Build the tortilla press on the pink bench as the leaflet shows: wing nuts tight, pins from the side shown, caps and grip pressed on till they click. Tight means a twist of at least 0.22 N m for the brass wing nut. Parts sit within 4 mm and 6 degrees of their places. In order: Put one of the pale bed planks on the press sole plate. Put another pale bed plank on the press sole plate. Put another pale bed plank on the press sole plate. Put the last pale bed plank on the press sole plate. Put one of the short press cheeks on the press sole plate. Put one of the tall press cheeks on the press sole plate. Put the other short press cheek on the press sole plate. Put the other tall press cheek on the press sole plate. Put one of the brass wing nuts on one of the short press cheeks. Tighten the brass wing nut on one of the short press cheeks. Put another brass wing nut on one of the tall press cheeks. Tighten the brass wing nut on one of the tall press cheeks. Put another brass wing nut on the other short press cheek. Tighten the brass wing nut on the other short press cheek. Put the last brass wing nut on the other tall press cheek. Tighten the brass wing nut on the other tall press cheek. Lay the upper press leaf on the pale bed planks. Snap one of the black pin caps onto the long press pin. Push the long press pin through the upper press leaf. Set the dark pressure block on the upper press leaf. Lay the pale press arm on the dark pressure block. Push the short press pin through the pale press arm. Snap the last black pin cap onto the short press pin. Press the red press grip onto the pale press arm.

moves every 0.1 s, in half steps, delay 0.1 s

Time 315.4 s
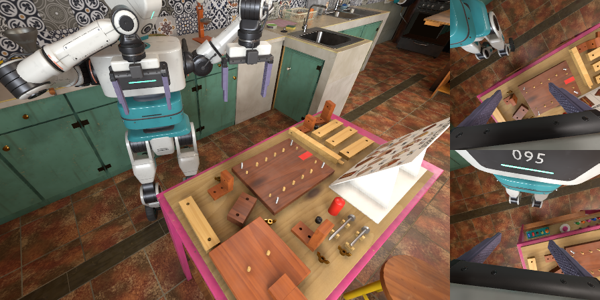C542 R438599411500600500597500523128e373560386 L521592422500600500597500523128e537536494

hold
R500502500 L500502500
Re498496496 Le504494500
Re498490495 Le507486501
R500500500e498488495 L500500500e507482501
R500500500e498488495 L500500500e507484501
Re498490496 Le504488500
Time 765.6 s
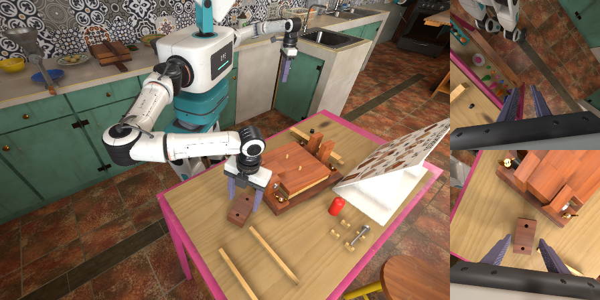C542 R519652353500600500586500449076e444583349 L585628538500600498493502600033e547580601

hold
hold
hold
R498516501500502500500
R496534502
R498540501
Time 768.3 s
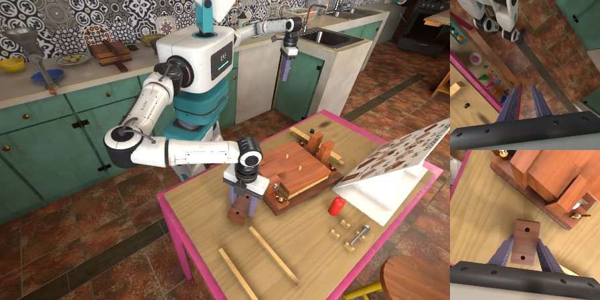C542 R518659354500600501585500448057e443584349 L586628540500600500491500600033e547580601

R500412500
R504406505500498500500
R522426521498486501500
R542454536498472501500
R557480545501466502500e566494495
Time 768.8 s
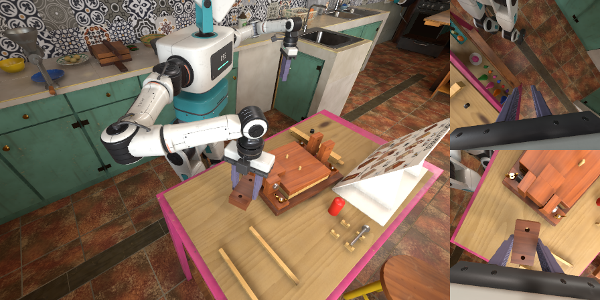C542 R521636357500600500589500454057e450581349 L586628540500600500491500600033e547580601

R561494549500464500500e570496499
R562498551499464498500
R562500551500464500500
R563500553502464499500
R563500553501466497500
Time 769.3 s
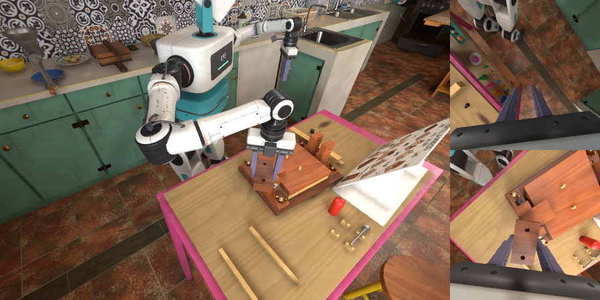C542 R537634369499600500599501484057e466581349 L586628540500600500491500600033e547580601

R562498551499466498500
R562498551500464500500
R563500553500464500500
R563500553499466498500
R560498552499466498500
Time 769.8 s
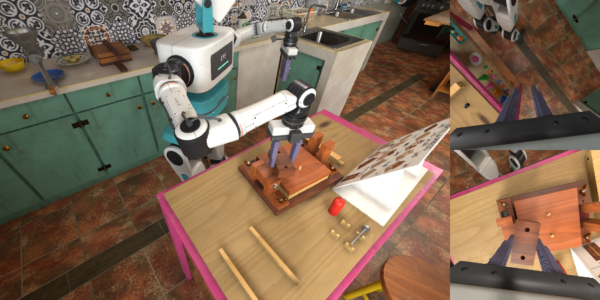C542 R554634383499600500598501518057e486582355 L586628540500600500491500600033e547580601

R559500548501466497500
R548510540501470497500
R535518530499476498500
R521520517500486500500
R510516507500492500500
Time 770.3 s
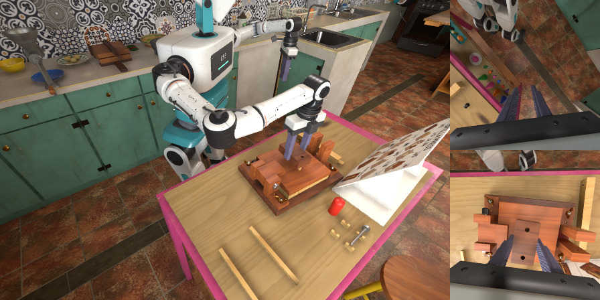C542 R569637396500600500588500547057e502583365 L586628540500600500491500600033e547580601

R503510501
R500506500
hold
hold
hold
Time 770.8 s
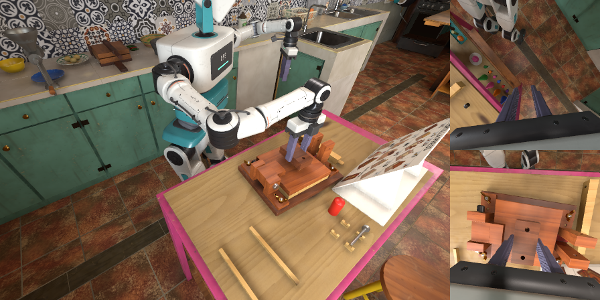C542 R570639396500600500587500549057e502583365 L586628540500600500491500600033e547580601

R500500500500502500500
R500506500
R500510500500502500500
R499510498500502500500
R499510498
R500510500
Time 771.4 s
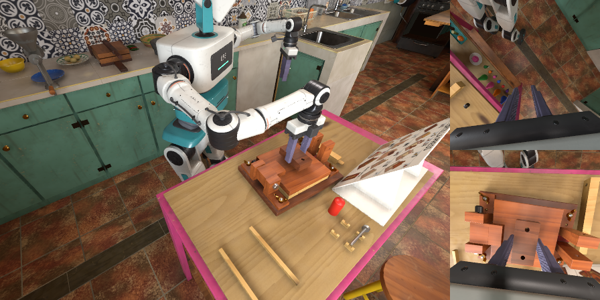C542 R570641396500600500588500547057e502584365 L586628540500600500491500600033e547580601

R500508500
R500508500
R500510500
R500510500
R500510500
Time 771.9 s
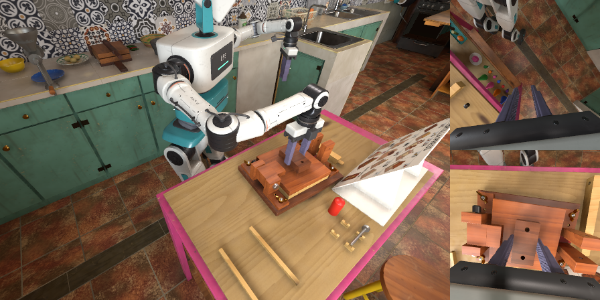C542 R569644396500600500588500547057e502586365 L586628540500600500491500600033e547580601

R500510500
R500508500
hold
hold
R500500500500500500500
hold
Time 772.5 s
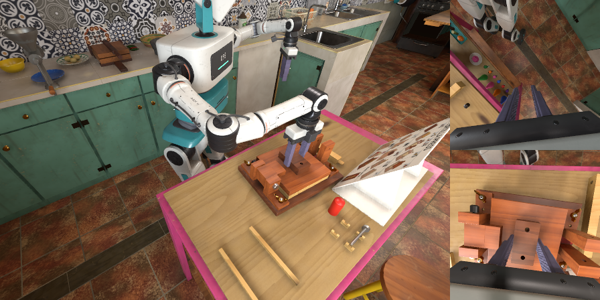C542 R569646396500600500588500547057e502587365 L586628540500600500491500600033e547580601

hold
hold
hold
hold
hold
hold
R500500500500500500515
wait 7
R500482500
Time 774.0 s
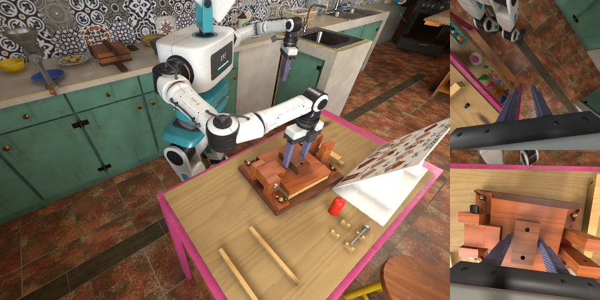C542 R569646396500600500588500547072e502587365 L586628540500600500491500600033e547580601

R500464500
R501454502
R501450502
R500444500
R500440500e502464499
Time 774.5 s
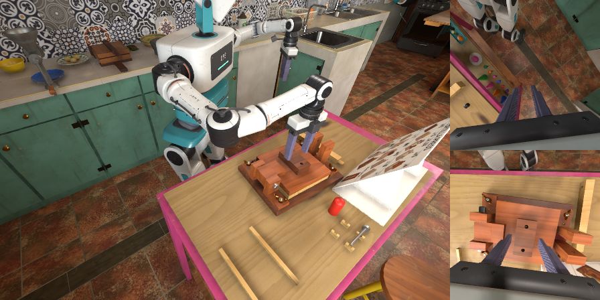C542 R570635396500600500588500547072e502582365 L586628540500600500491500600033e547580601

R498450501e500458500 Le498498501
R498464501e501468502
R500482500
L502498499
hold
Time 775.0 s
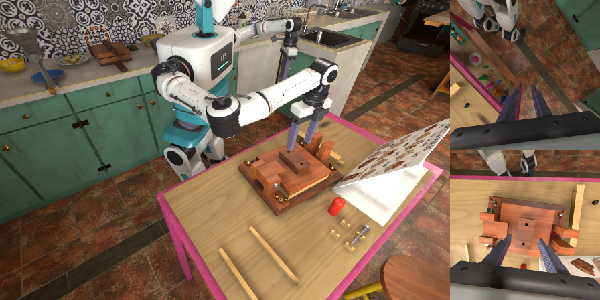C542 R569625396500600500588500547072e503574365 L586628540500600500491500600033e547580601

hold
hold
B500500506
B500500518
R500500500 B500500530
R501500502 L499500503 B500500541
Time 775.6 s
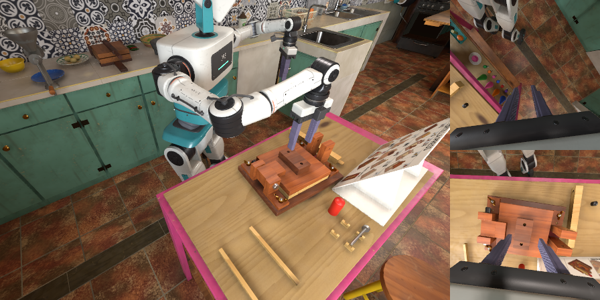C542 R571625398500600500587500549072e506574366 L585628542500600500489500599033e544580603

R501500502 L499500503 B500500551
R501500502 B500500560
R501500502 B500500567
B500500572
L498500501 B500500575
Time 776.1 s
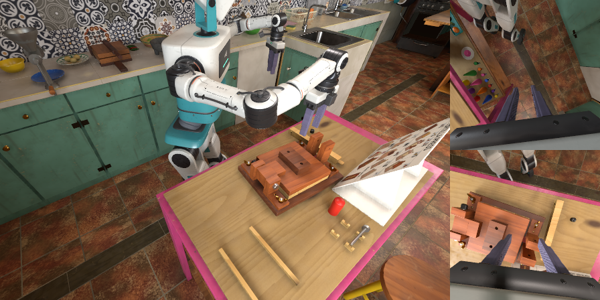C542 R587625422499600500575500566072e530574377 L570628565500600500469500595033e518580616

B500500575
B500500573
L500500500 B500500570
B500500565
B500500557
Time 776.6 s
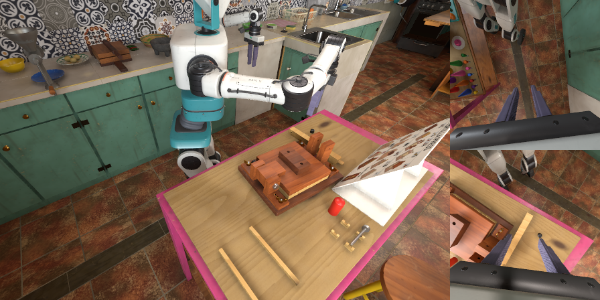C542 R601625458499600500554501584072e558574398 L544628591500600500443500582033e480580625

B500500548
L502500499 B500500538
B500500526
R501500497 L502500499 B500500513
hold
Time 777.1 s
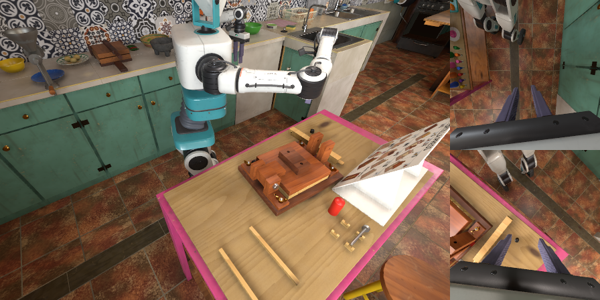C542 R604625481499600500538501592072e572574415 L525628602500600500430500571033e455580625

hold
L502500499
hold
L500500500
hold
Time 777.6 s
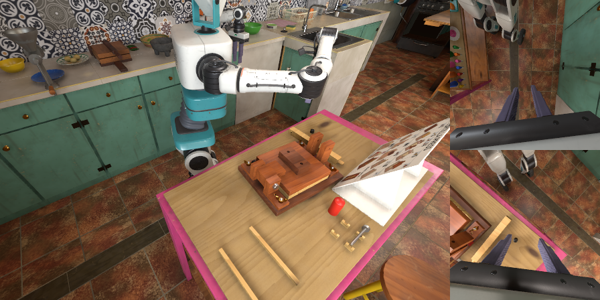C542 R604625481500600500538500593072e572574415 L525628602500600500430500571033e456580625

hold
R499514483500508500476
R498528461500518500500
R499542444500524500500
R497550435500528500500
R497554429500532500500
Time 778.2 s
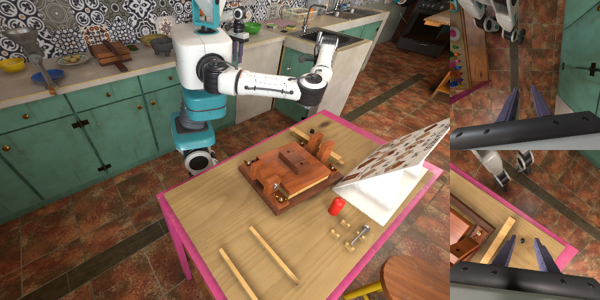C542 R603632472500600500551500586048e570577408 L525628602500600500430500571033e456580625

R497556425500534500500
R497556425500534500500
R497554429500532500500
R496546438500528500500
R498538451500522500500
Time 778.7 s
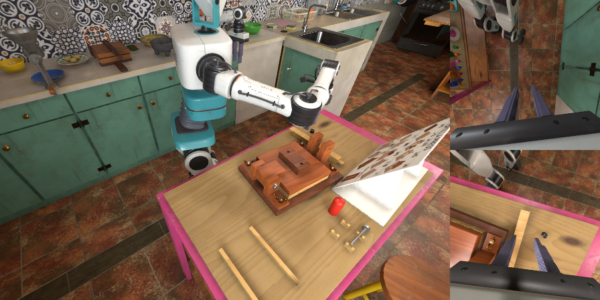C542 R602647452500600500575500566048e562584390 L525628602500600500430500571033e456580625

R500526465500516500500
R500514480498510501500
R500506491
hold
R499502498500500500500
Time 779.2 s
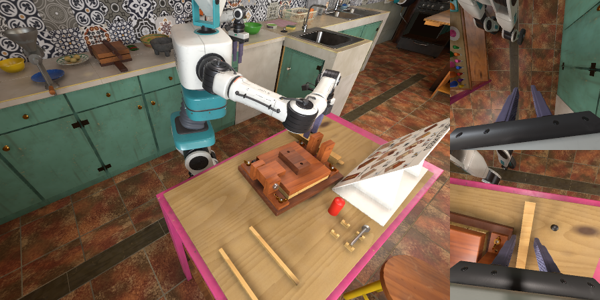C542 R602653445500600500581500558048e558586385 L525628602500600500430500571033e456580625

hold
hold
hold
R500516500
R500532500
R500536500
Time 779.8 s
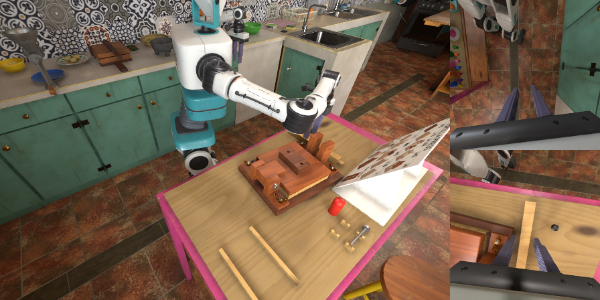C542 R602654445500600500581500558048e558587385 L525628602500600500430500571033e456580625

R500532500
R500530500
R500526500
R500516500
hold
